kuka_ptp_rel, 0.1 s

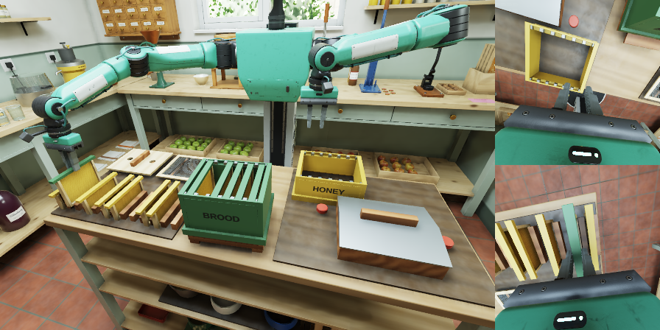R joints 95 46 -118 41 -68 72 -8, 740 -591 150, 8 0 -100, 0 -100 0, 17. L joints 116 51 -112 125 -78 80 74, 465 212 261, 0 0 -100, 8 -100 0, 30. Torso joints 662. Camera 1273 218 587, -81 -25 -52, -28 96 -4

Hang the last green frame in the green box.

R: PTP_REL {A1 2.17, A2 0.37, A3 0.02, A4 1.39, A5 -0.66, A6 1.63, A7 1.04}
R: GRIP(0.0)
L: PTP_REL {A1 -0.02, A2 -0.05, A3 0.00, A4 -0.04, A5 0.01, A6 0.00, A7 0.00}
